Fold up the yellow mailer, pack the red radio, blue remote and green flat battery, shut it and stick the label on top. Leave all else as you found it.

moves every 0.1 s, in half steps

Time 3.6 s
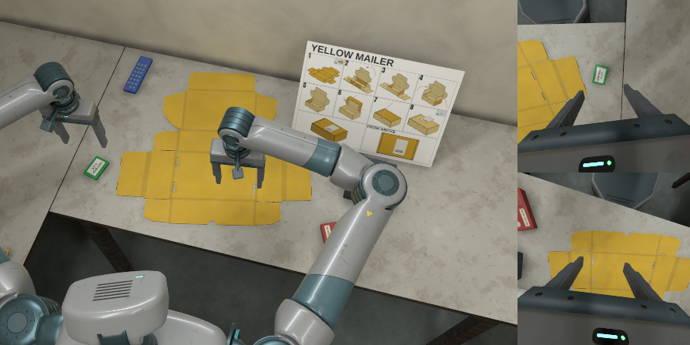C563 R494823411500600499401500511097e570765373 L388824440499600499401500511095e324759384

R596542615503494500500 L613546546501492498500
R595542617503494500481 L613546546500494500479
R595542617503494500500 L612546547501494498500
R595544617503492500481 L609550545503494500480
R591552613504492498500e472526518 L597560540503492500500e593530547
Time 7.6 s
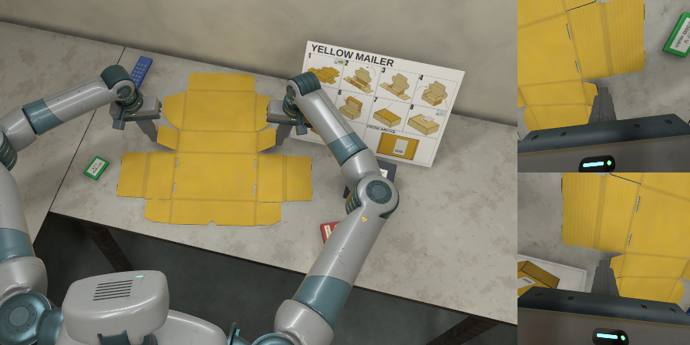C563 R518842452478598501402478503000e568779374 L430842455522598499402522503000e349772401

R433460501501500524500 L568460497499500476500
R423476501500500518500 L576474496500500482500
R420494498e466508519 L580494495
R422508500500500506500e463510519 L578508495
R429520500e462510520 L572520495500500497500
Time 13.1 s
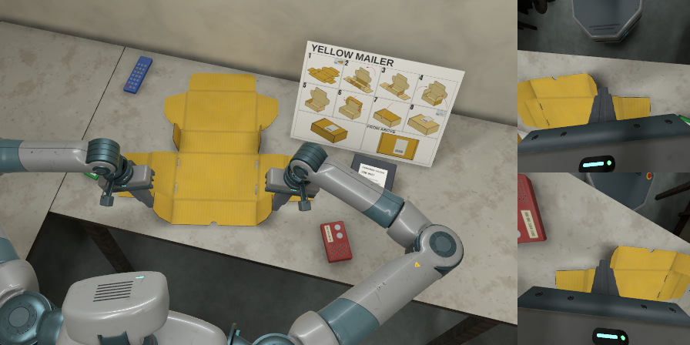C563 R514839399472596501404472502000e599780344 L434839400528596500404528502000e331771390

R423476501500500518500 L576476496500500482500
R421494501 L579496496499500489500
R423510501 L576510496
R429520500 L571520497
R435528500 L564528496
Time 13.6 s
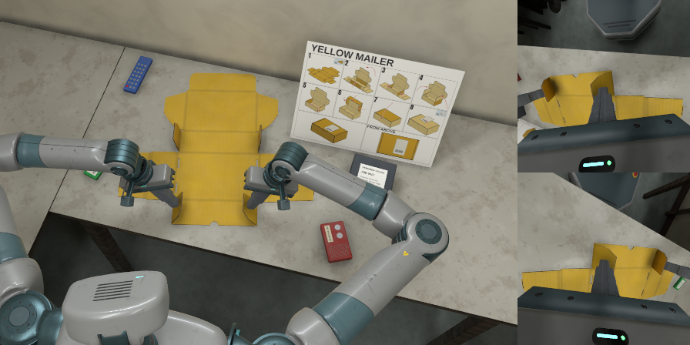C563 R497840399466594500406466503000e591783354 L451840400534594499406534502000e344774398

R446534499 L554534495
R454538498502500501500 L544538495
R471542497500500503500 L528542498500500497500
R488534498 L513534498
R513492498500500497500 L486494498500500503500e491488498
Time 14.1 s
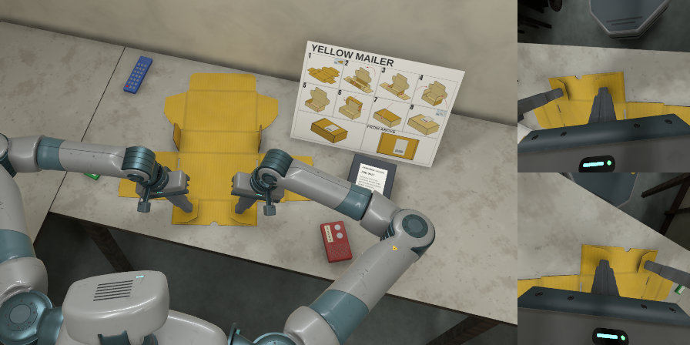C563 R491847399465594500406465502000e588788356 L457847400535594499406535502000e349779400

R539446497500500487500 L460446501501502511500
R577424489501500474500e517426496 L424422507503506524500
R598430473500500463500 L404422518504514529500
R579462434499500457500 L418440548507540529500
R538492399499500457500 L449456582509570523510
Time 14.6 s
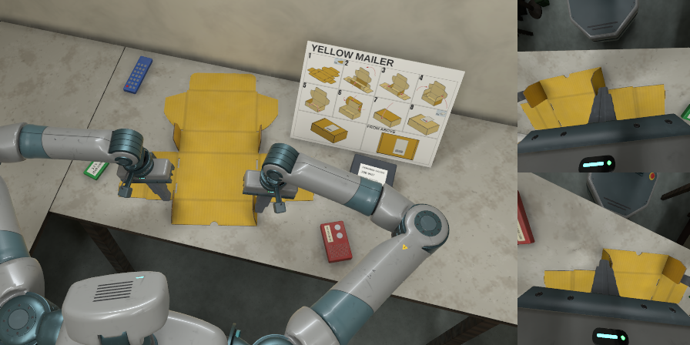C563 R506836393485599501401485503000e591776355 L442834405519598499403519515000e344766399

R470512399501500464500 L484468609510592516506
R414518425503500474500 L503474620511602512513
R370518461507500485500 L511476624511606509500e572482529
R351514484508500494500 L512476622512606510521
R345512498508500499500e348506597 L513476624512606510500
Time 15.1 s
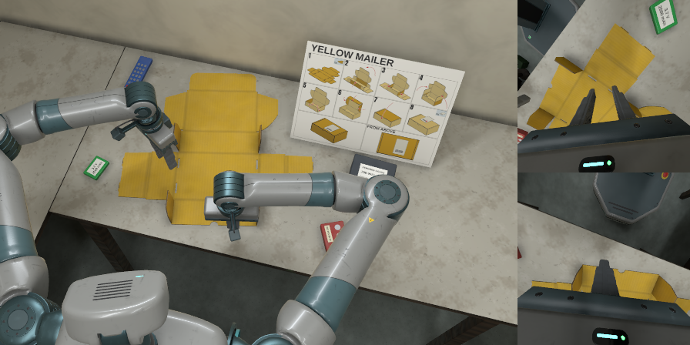C563 R485840381500600505400500503000e573774371 L442829431508600495439509579041e355762403

R343510504508500499500 L516478621512606510519
R343512506510500501500 L517498616514602509500
R345510510510500501500 L515522607512592507518
R363508513509498502500 L509554576510566506500e554526514
R386506514509498502500 L505572541507536504517
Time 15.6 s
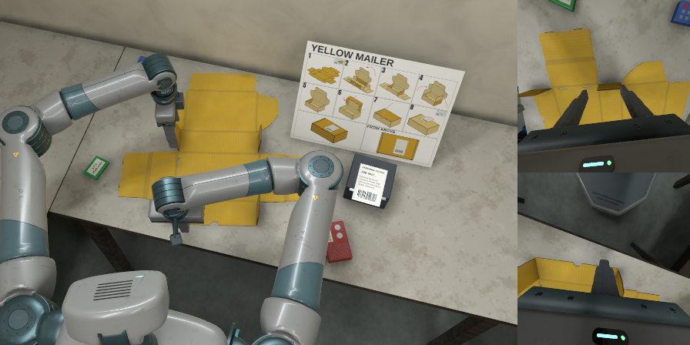C563 R453842384501599511400501502000e539775387 L445833452501600499499502600092e372763408

R417504511 L501570514
R441504508506500502500 L502556501
R466500506 L501534498
hold
hold
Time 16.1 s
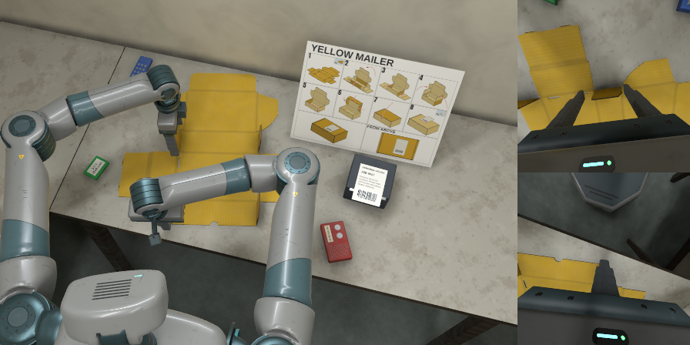C563 R443843385501599514400500502000e526776389 L445842454500600500502500600095e373769409

hold
hold
L501498498
hold
R503498497
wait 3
R504496508 L503496487
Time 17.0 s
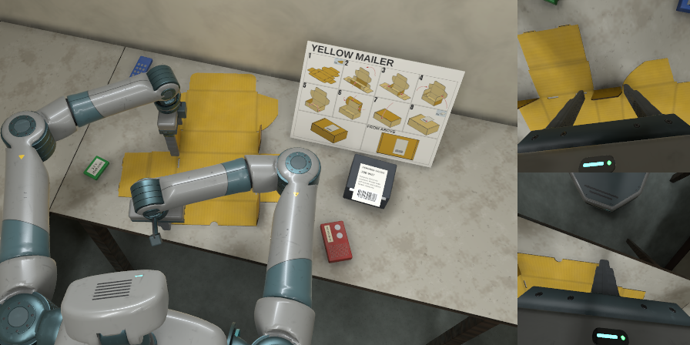C563 R443843385500599514400500502000e526776389 L445843454500600500502500600095e372769409

R506494518 L504494480
R506484524503500500500 L503486474
R505476522508500499500 L502478473
R502466528516500500500 L502470470
R502464535521500500500 L501466464
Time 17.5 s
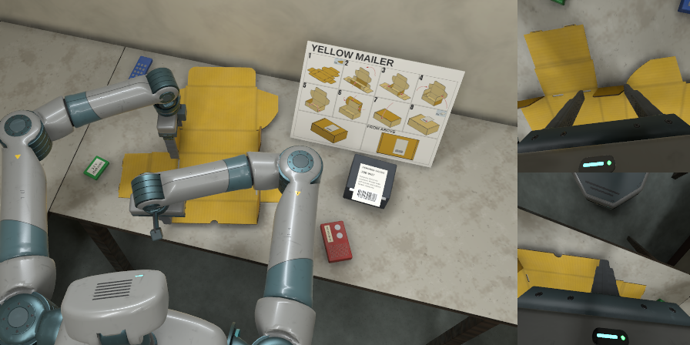C563 R444840389500599517400500502000e527773389 L445839450500600502502498600097e370767408

R503464547527500499500 L501466459
R504468558530502499500 L502468452496502502491
R504476566534502500500 L500474448e490484497
R505482569535502498500 L500480445493500502486e490488497
R504490566535500498500 L500486448e490492497
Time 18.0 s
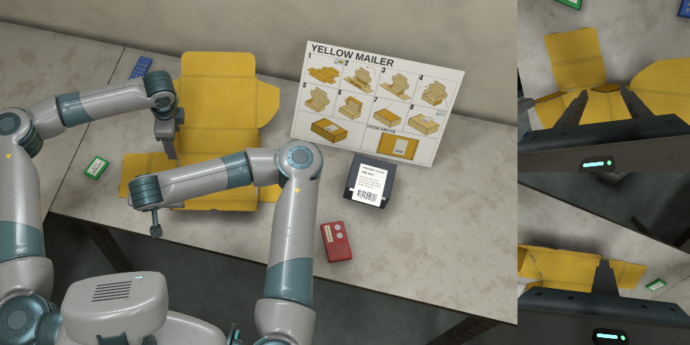C563 R444832400501593537400500502000e527767389 L445832442500600503502497600077e367763407

R504492564533500499500 L500494450494500500489e490494497
R503494555526500501500 L500498453e491502498
R505498546518500500500 L499504455e491504498
R504500532511500499500 L500506456
R505502519 L499510455
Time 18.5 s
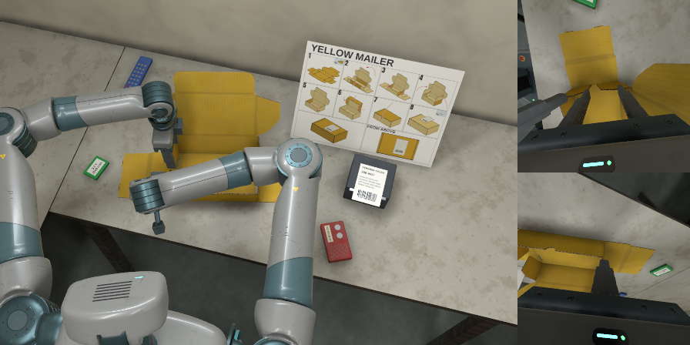C563 R444831410501585552400500502000e527765389 L445831433500600502502498600067e364762406

L499512457
L499512460
L500510472
L501514477
hold
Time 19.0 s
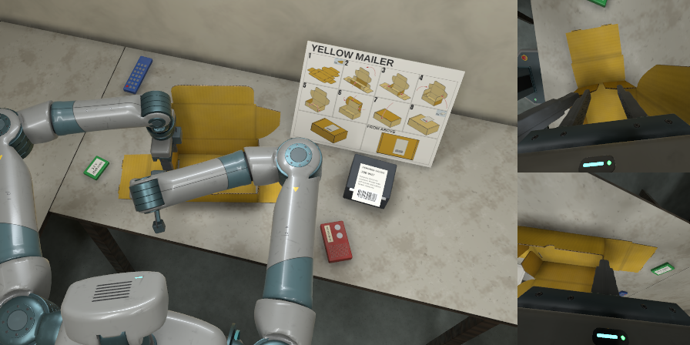C563 R444830411501585553400500502000e527765389 L445832428500600502502498600065e363762406

hold
hold
R502506507 L502518491
R502506510 L501518493497500500489
R501508511 L502520494
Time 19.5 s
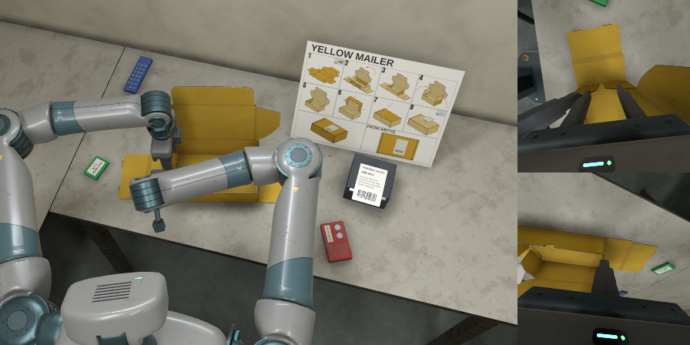C563 R444830412501585553400500502000e527765389 L445832427500600501502499600052e363762406

R502510510 L501522496
hold
hold
hold
hold
R527490486497498500500
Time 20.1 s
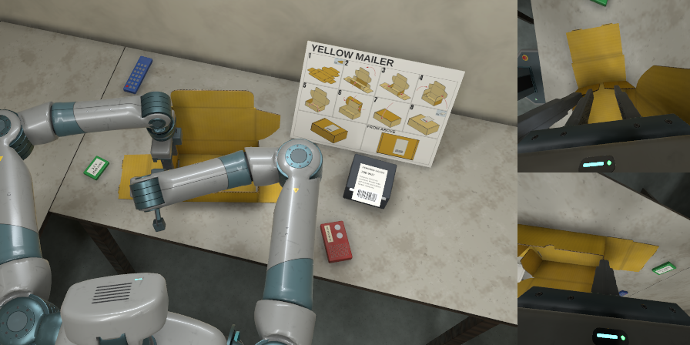C563 R444830413501585553400500502000e527765389 L445832427500600502502498600051e363763406

R556474471493498502500e566478487
R601468473487498500500e610472475
R632470486483498501500e641478459
R654482504476500501500e659488445
R662490513472500500500e660496434
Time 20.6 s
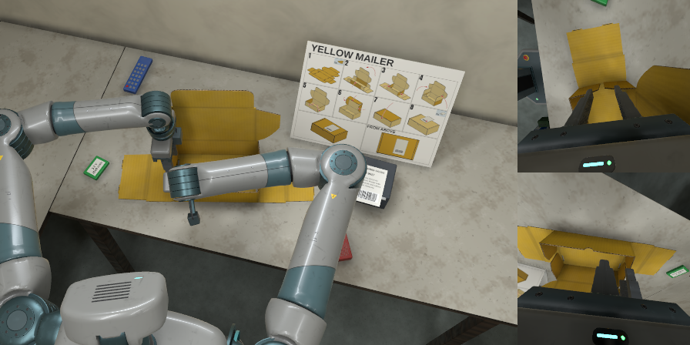C563 R468825410500590543400500501000e549761383 L445832427500600501502499600052e363762406

R662496522463500500500e644498428
R660498527457500501500e626502428
R659498532455500501500e602502434
R659502532456500500500e583504442
R657516530463500500500
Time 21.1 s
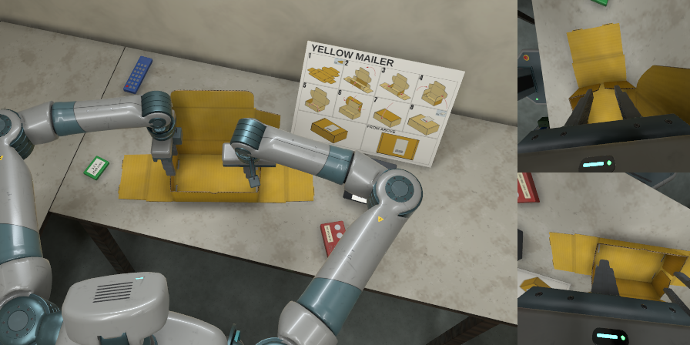C563 R506826417500599511400500501000e579762366 L445832427500600501502499600052e363763406

R656530529474500499500
R653546527484500500500
R651552525490500499500
R650558524493502499500e548526452
R643560523494502498500e540526458
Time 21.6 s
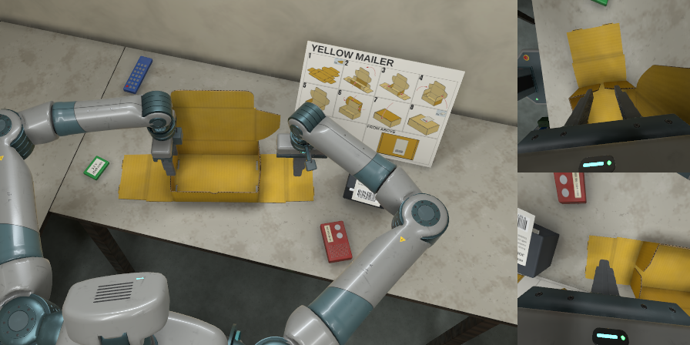C563 R535836422499600502400499501000e589767357 L445832427500600501502499600052e363763406

R612568519495500496500 L500518497
R576572515497500497500
R539568507
R516556503
R503534500
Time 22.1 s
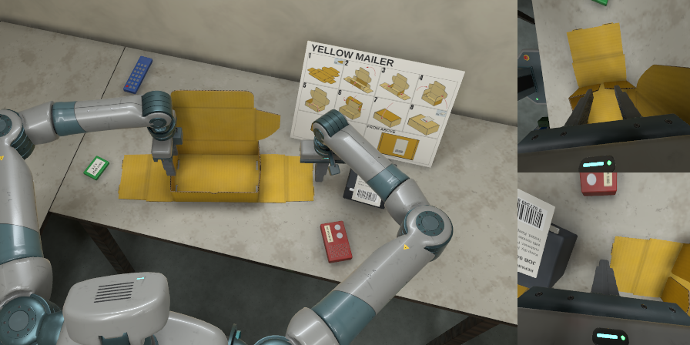C563 R548849425500600500400500501000e593774353 L445832427500600501502499600052e363763406

hold
hold
hold
hold
R490500499
R480498499
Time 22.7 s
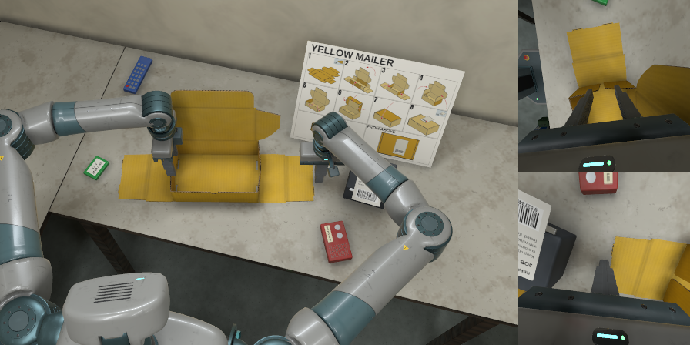C563 R548850425500600500400500501000e593775353 L445832427500600501502499600052e363763406

R479498498
R484496500
R490488499
R490478499
R487464500
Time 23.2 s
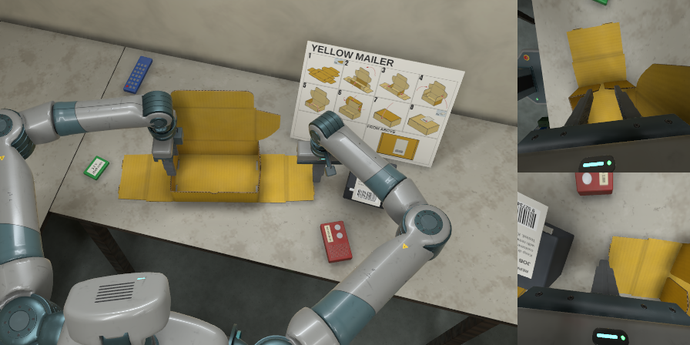C563 R546849424501600500400501501000e592774354 L445832427500600501502499600052e363763406

R483452499
R474444499e494468510
R466438500e490466512
R452440501
R439444501
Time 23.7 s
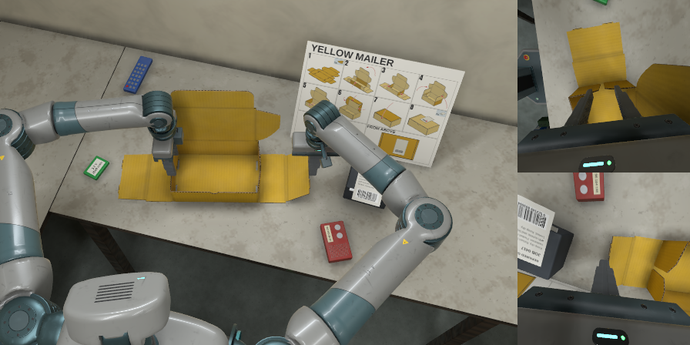C563 R540836424501600500400501501000e590767356 L445832427500600501502499600052e363763406

R426456501
R431466502
R487486500
R552508500
R592546499
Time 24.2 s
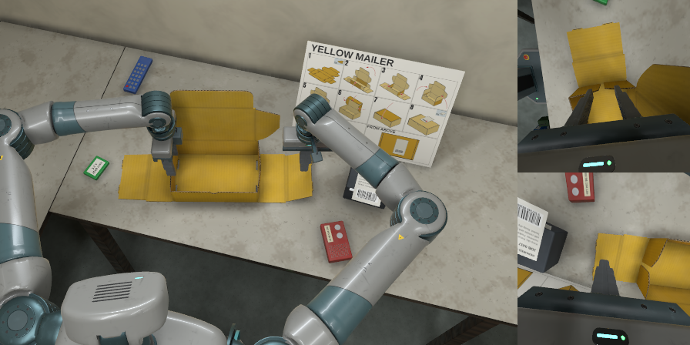C563 R538833425500600500400500501000e588766358 L445832427500600501502499600052e363763406

R588576498e535536462
R549588497
R511572499502500501500
R482524500501498508500
R469478500500500518500
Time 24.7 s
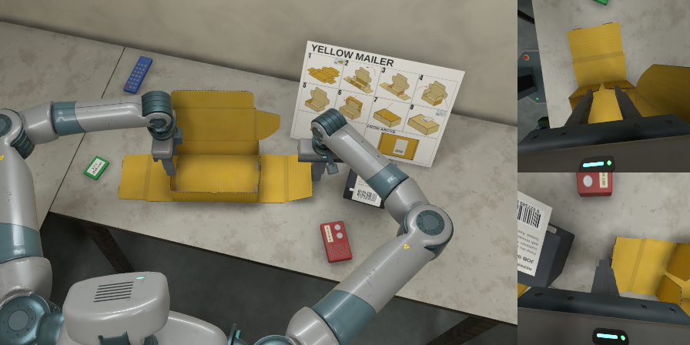C563 R545846424497600500400497501000e593773353 L445832427500600501502499600052e363763406

R453432500501500527500
R439410501501500533500
R422408500502500525500
R413416500500500516500e478470526 Le502514501
R411432501500500500500e462464542
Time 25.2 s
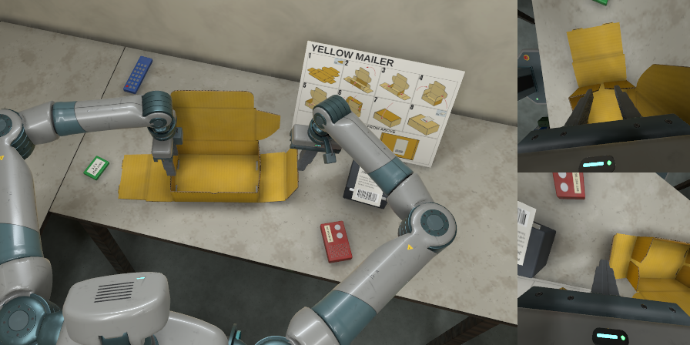C563 R532829424480598500402480501000e593769353 L445832427500600501502499600052e363763406

R415444502499500489500e451458553
R425458502501500480500e441458558
R436468501499500476500
R448480500499500476500
R452486501500500479525
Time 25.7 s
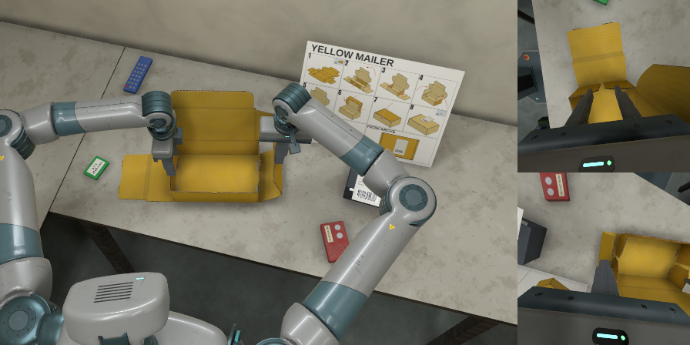C563 R518821425495600500400495501000e582760364 L445832427500600501502499600052e363763406

R453498500500500484500
R452512501501500493540
R450528500500500497530
R450540500500500500536
R453552500
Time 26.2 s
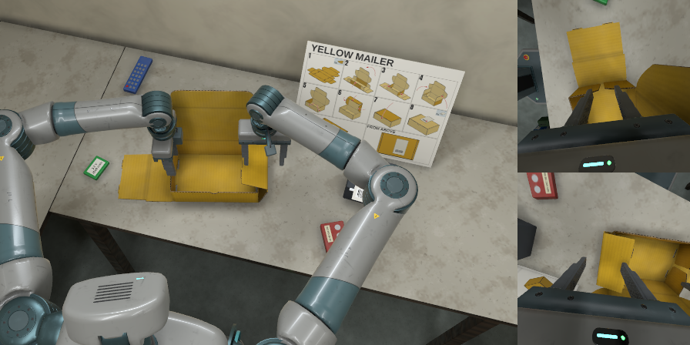C563 R507826425500600500400500501085e573760370 L445832427500600501502499600052e363763406

R462558499500500500510
R472558500
R480556499500500500496
R486550498
R490546499500500500478e493524505
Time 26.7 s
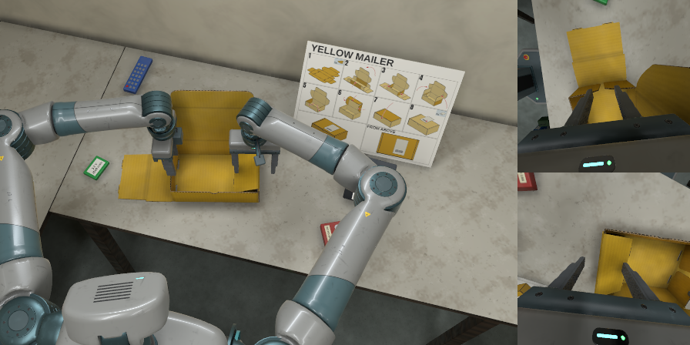C563 R502837425500600500400500501076e570767373 L445832427500600501502499600052e363763406

R498544499e493518505
R506540500500498500474e500516500
R508536499e501522498
R511528499500500500486e504520498
R511518499 Le504504501
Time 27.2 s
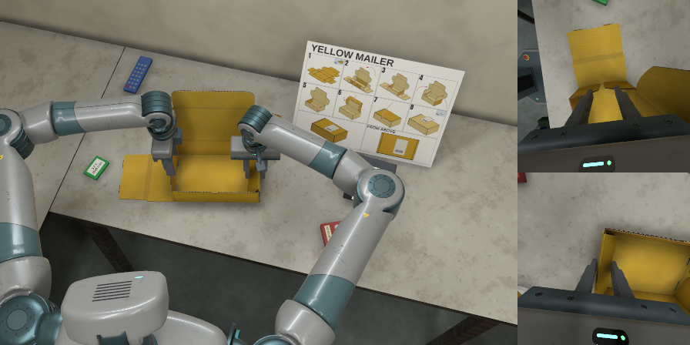C563 R503845425499600500400499501033e570771373 L445832427500600501502499600052e363763406

R516508500
R516502500
hold
hold
R508498499500500497474
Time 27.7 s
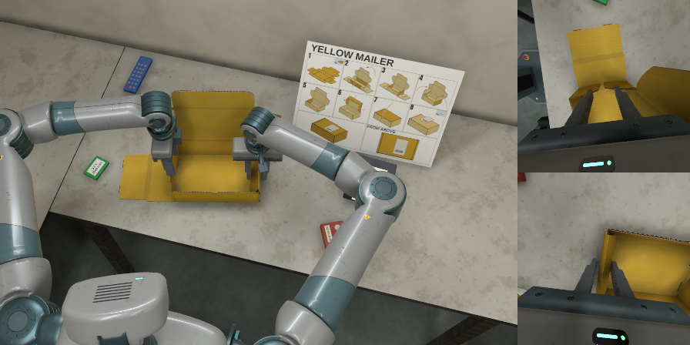C563 R504846425499600500400499501033e571772372 L445832427500600501502499600052e363762406

hold
hold
hold
R496498499
R496506499
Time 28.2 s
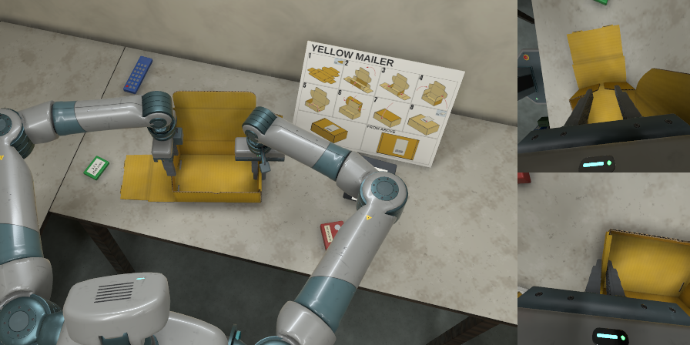C563 R506846425500600500400500501011e571772372 L445832427500600501502499600053e363762406

R496514499
R493522499500500500490
R493528499
R493530499500500500497
hold
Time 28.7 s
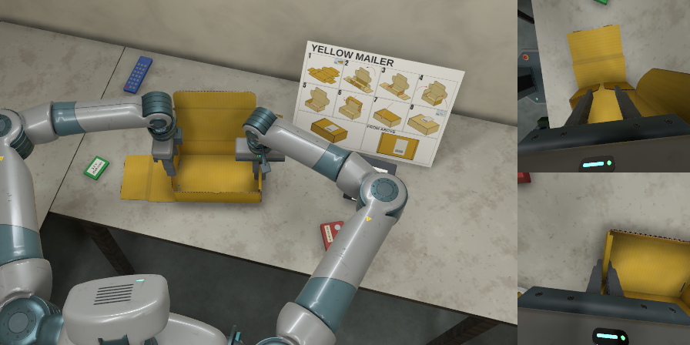C563 R506847425500600500400500501009e571772372 L445832427500600501502499600053e363762406

hold
R491522498499500502504
hold
hold
hold
